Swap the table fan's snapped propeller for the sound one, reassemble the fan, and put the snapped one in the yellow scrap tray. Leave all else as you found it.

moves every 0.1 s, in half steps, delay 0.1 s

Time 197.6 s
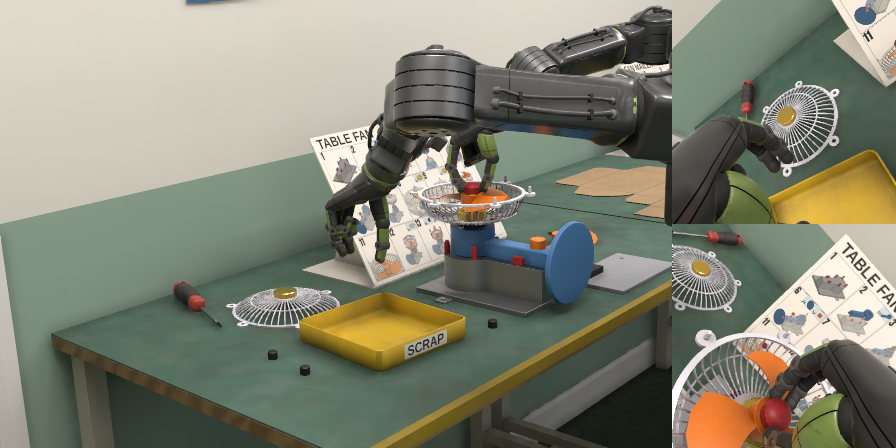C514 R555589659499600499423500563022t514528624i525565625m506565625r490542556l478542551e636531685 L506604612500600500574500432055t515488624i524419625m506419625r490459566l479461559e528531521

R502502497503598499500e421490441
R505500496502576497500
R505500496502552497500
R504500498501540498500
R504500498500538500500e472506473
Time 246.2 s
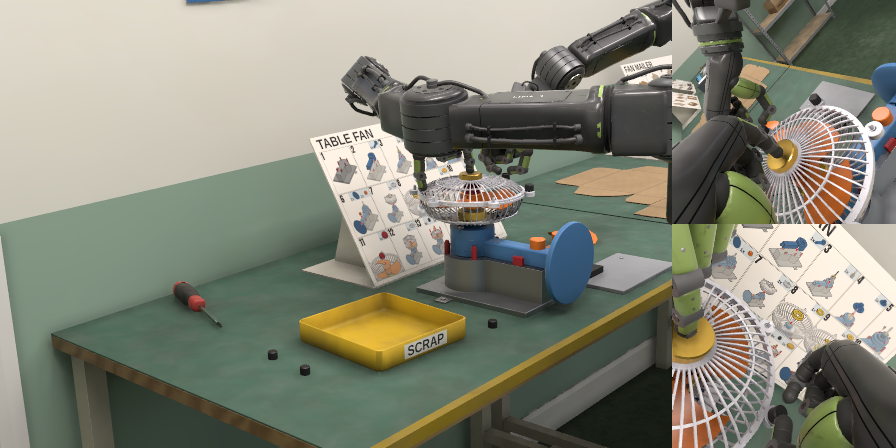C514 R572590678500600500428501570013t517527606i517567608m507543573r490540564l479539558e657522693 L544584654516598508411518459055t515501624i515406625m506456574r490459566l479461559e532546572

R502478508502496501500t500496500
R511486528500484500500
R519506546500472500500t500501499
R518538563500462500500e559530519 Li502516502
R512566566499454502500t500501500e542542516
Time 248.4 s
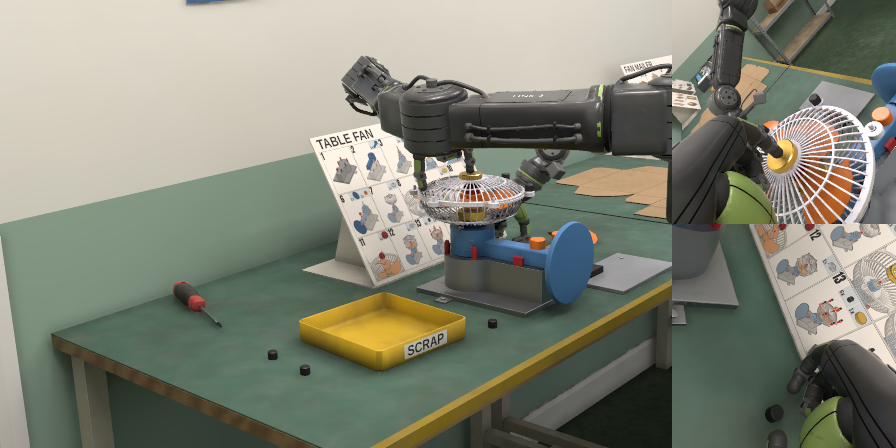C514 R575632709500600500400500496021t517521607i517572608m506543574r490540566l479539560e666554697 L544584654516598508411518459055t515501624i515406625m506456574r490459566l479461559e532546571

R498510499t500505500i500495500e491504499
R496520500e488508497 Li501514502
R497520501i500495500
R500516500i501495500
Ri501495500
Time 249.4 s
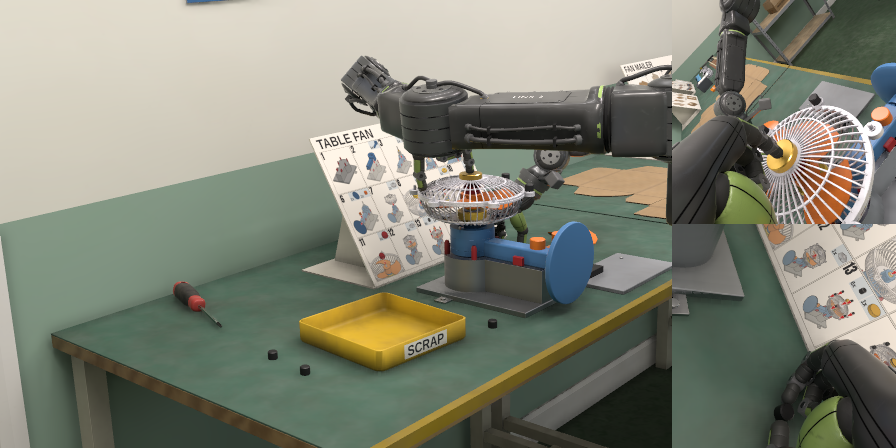C514 R575637709500600500400500496006t517530607i518559608m507543574r490540566l479539560e664556697 L544584654516598508411518459055t515501624i515406626m506456574r490459566l479461559e532547571

Rt500504500i501495500
R500496500t501503498i501496497m500500499r500500499l500500499
R498480499t501508495i502492494m500500497r500500497l500500497
R495458497t501512492i502488491l501500497
R480432490500498500500t501511494m500500497r500500497
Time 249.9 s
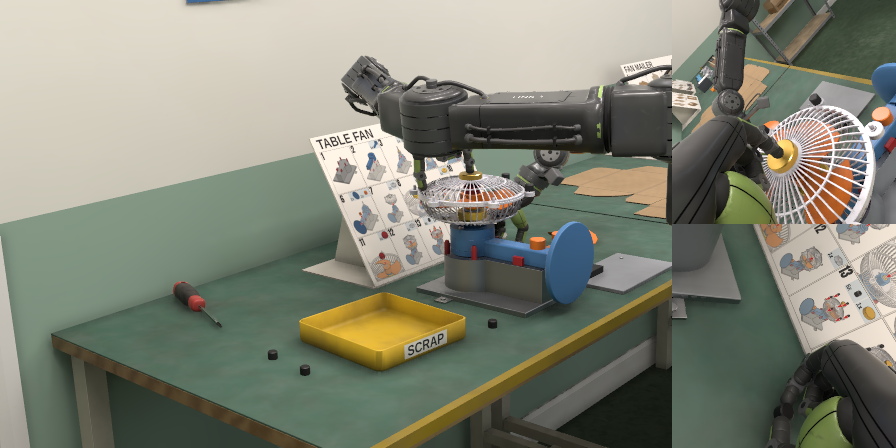C514 R574633709500600500400500496002t518533606i521558608m507543572r490540564l479539557e665554697 L544584654516598508411518459055t515501624i515406626m506456574r490459566l479461559e532547571

R465412481t501512494i501485492m500500497r500500497l501501498e478450501
R450398474i495487492m500500497l500500498
R443394470501498498500t503508496i495489494m500500497r500500497l500500498
R442396465501494498500i501488493m500500497r500500497l500500498
R443394463500490500500m500500497l500501498
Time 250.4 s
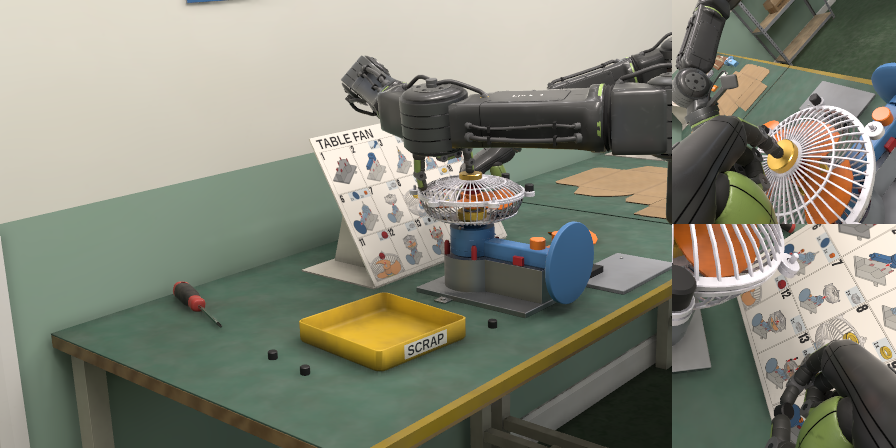C514 R561606702500600500400500493002t519534606i518558609m507544567r490540560l479540554e657540696 L544584654516598508411518459055t515501624i515406626m506456574r490459566l479461559e532546571

R449400457498484499500m500500497r500501497l500501498e455456482
R453408450500480500500i503487493m500500497l500501498
R461436448500480500500t500509495i503487492m500501498 Li501514500
R471470452500484500500m500501498r499501499l500501499
R478496456500488500500m500501499l500501499
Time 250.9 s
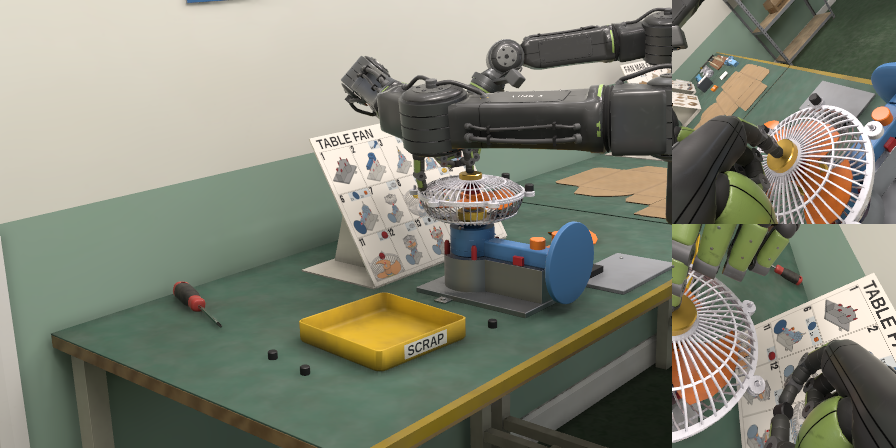C514 R550587689500600500403500477002t519533606i518558609m507544563r490541557l478541552e647533692 L544584654516598508411518459055t515501624i515405625m506456574r490459566l479461559e532546571

R482508464500492500500t500510495r499501499 Li501515501
R490508478 Li501515502
Ri503486491r500501499
R501500498
Rt500511495
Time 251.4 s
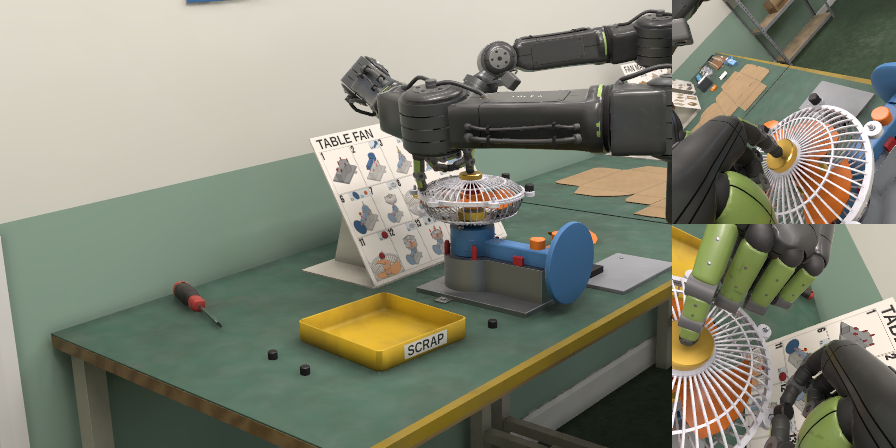C514 R547588684500600500403501474002t519533606i518558609m507545563r490543556l478542551e644533690 L544584654516598508411518459056t515501624i515405625m506456574r490459566l479461559e532546571

Ri503485490
Li501516502
R502500501
hold
R502500501
hold
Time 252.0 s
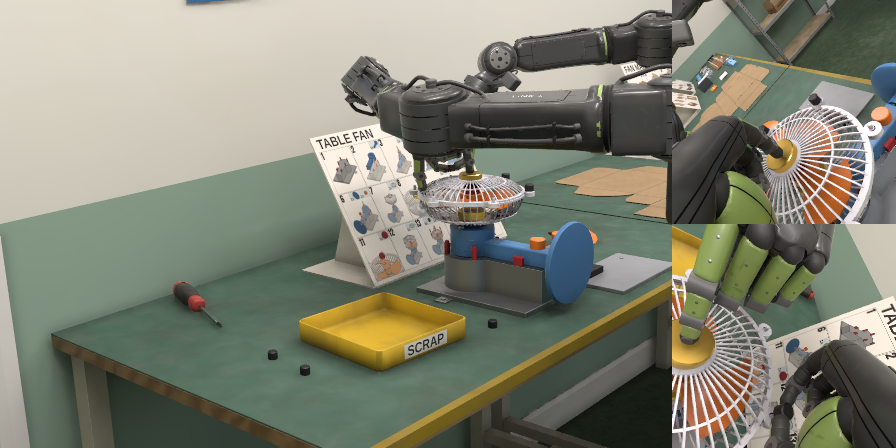C514 R547588684500600500403500474002t519533606i519558609m507545563r490543556l478542551e644533691 L544584654516598508411518459055t515501624i515406626m506456574r490459566l479461559e532546571

Li502516501
hold
R500502500
R500508500
R500512500
R500510500
R500506500
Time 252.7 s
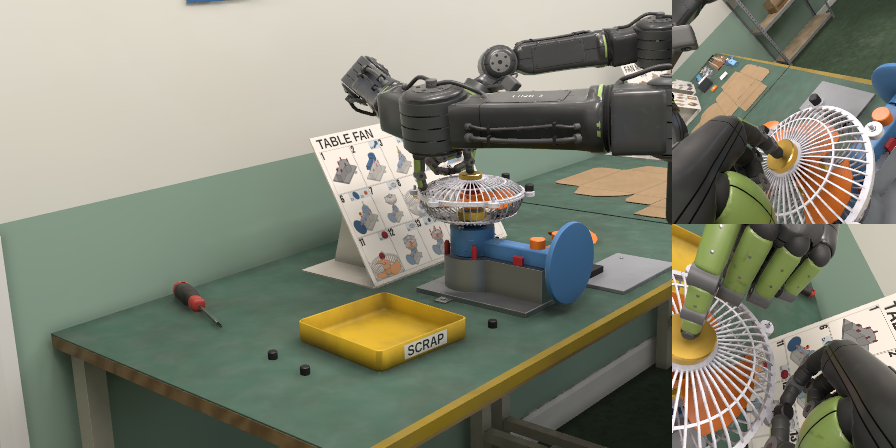C514 R547590684500600500403500474002t519533606i519558609m507545563r490543556l478542551e644535691 L544584654516598508411518459055t515501624i515406626m506456574r490459566l479461559e532546571

hold
hold
hold
R500506500t500515492i504481486
R500512500
R500516500t499516491i504481485
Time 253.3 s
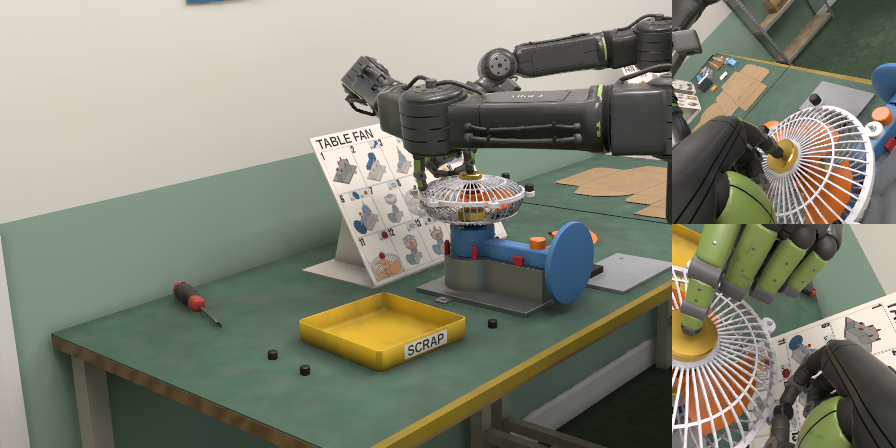C514 R547592684500600500403500474002t519533606i519558609m507545563r490543556l478542551e644536691 L544584654516598508411518459055t515501624i515406626m506456574r490459566l479461559e532546571

R501518498 Li502515501
hold
R503516499
hold
hold
R503510499t500512494i503485490 L501512498
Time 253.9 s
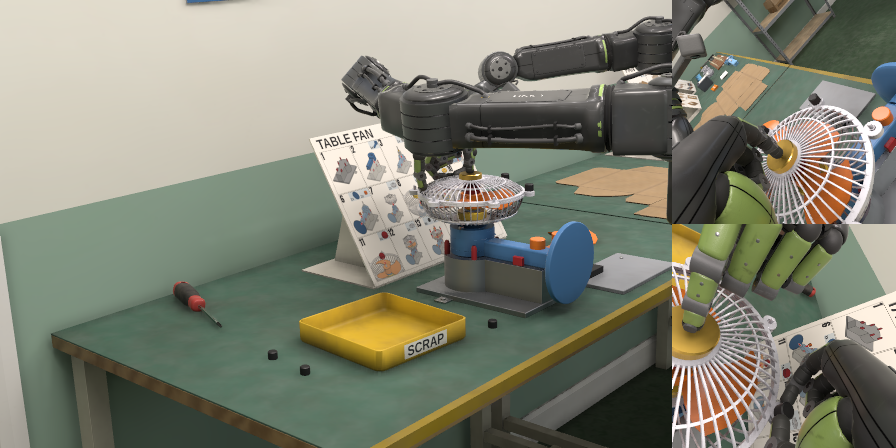C514 R547592685499600500403499474003t519533606i519558608m507545563r490543556l478542551e644536691 L544584654516598508411518459055t515501624i515406625m506456574r490459566l479461559e532546571

R503504499t500504498i501494497 L504500500
R501502498t500499500i500501500 L507486500i502514501
R503496499t500496500i500503500e497490498 L505470496
R504476498500500500500t499494500i499505500 L504460479498498503500i500502500
R505458496499496502500t498484501i498519500m500499505r500500503l501498503 L503456457500494504500i499489499e481472454
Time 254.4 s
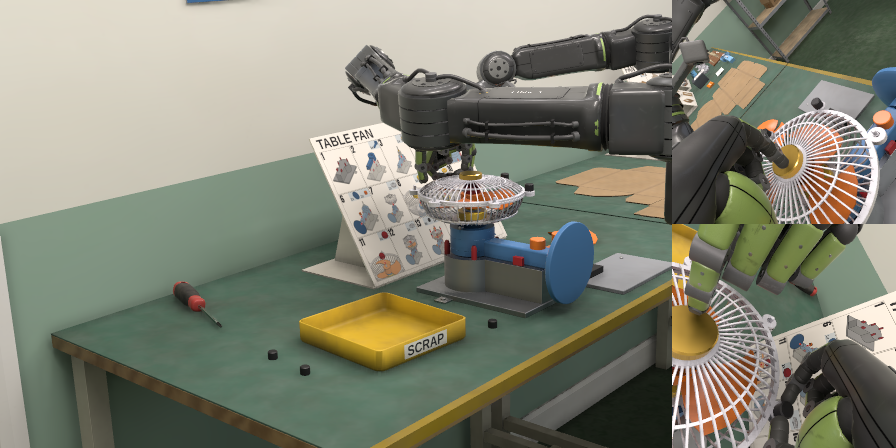C514 R547591685500600500403500474008t519530606i518561608m507545563r490543556l478542551e644534691 L545578653513599506410514458048t515501624i517420626m506456574r490459566l479461559e531543570

R511456486500482504500t497482509i497528511m500498507r500499503l500499503 L501460428499490506500i499487499
R520464475499464506500t498479516i498527517m500499509r500498507l501498506 L500468407497486505500i499489499
R529468464496446507500t499482515i499516514r500499503l500499503 L500492400497484505500
R535468458494436506500t500487509i500505506m500501504 L504518404497484505500
R538464457493438508500i500502501r500500502l500500502e496512500 L506544405495482504500e492516390
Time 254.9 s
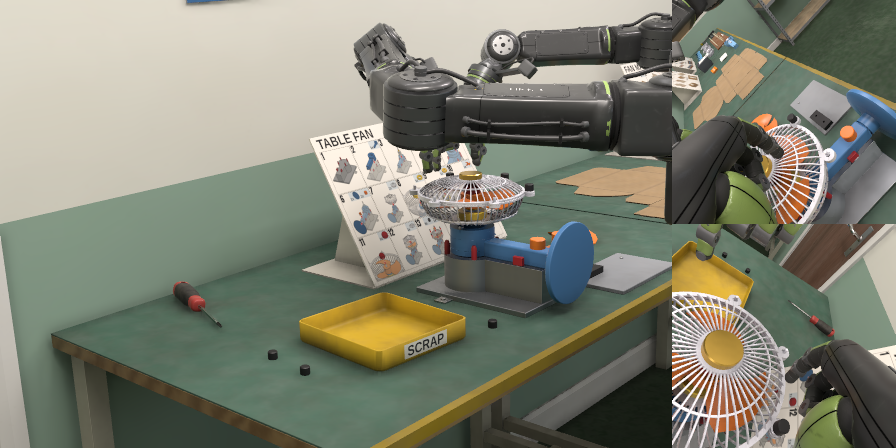C514 R553581678496600497420495440051t517502623i515592625m507543573r490541561l478540556e647536692 L545575629506600505416508446055t515501624i515406625m506456574r490459566l479461559e525540543

R534464462493446508500r500501503 L509562407496478502500e502520389
R526478473492456505500t499499500m500500501 L515580420496466502500e509524393
R518496483493464503500t498499500r500500502l501500502 L520594440496454502500e517524407
R511504490495468501500 L525604463496442502500e517522429
R509504494495472501500 L526606481496434502500
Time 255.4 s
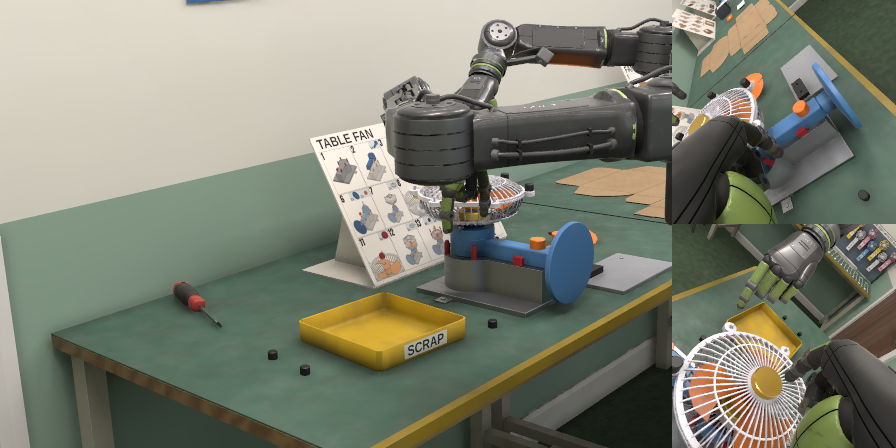C514 R558577671494599489451487414054t515499624i515594625m507544574r490541565l479539559e644539691 L549598610502600503442504419055t515501624i515406625m506456574r490459566l479461559e528546516

R506502494497484501500r500499501 L526594492497438501500
R505502499 L525584501499444502500
L526580504499448502500
L523588505497448501500
L519588504497454501500
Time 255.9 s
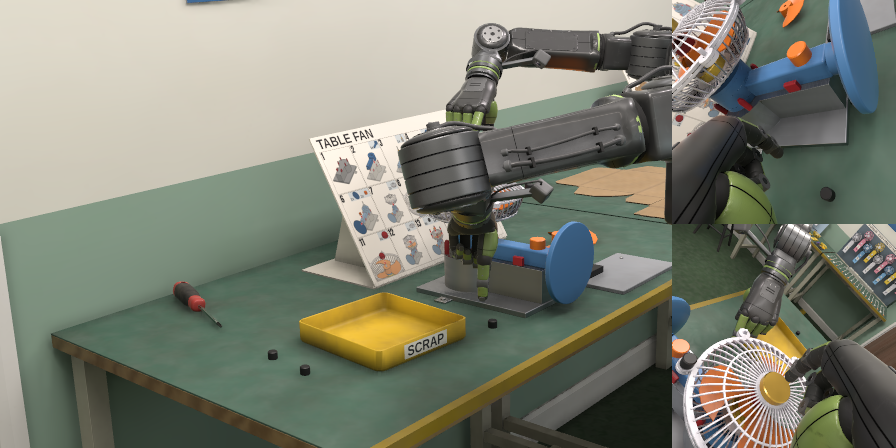C514 R559577670494599487457486411055t515499624i515594625m507544574r490540566l479540559e642540690 L555623610501600501492501400055t515501624i515406625m506456574r490459566l479461559e529555515

L510568503499472502500
L503544502
L502520501499498502500
hold
hold
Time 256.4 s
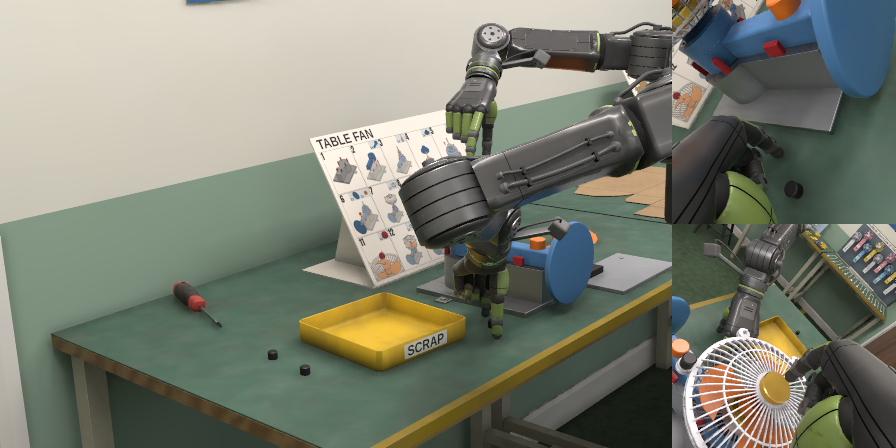C514 R559577670494599487457486411055t515499624i515594625m507544574r490540566l479540559e642540690 L556634610500600500504500400055t515501624i515406625m506456574r490459566l479461559e530562517

hold
hold
R504498500 L500498500
hold
L500498500
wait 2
R503510499 Lt500496500i500503500
